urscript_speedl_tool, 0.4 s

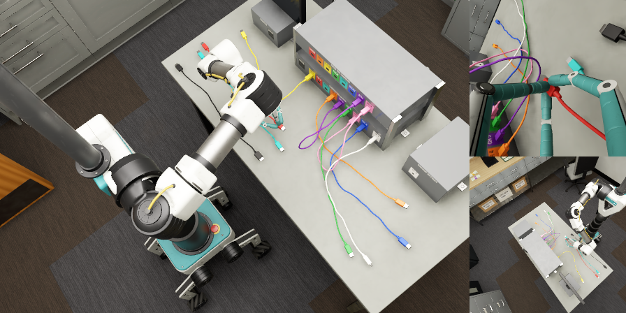R -61 1347 651, 53 59 -61, -39 81 44, 5, tips 0 -3 196, 11 1 198, -11 4 199. Base. Camera 1428, -14 92 37, 99 15 0

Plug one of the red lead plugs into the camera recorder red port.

speedl(in_tool([-0.123, -0.026, -0.039, 0.02, -0.93, -0.67]), a=5)
rq_move(227)
set_thumb([0.000, 0.000, 0.000])
set_index([0.000, 0.000, 0.000])
set_middle([0.000, 0.000, 0.000])
set_base([0.000, 0.000, 0.000])
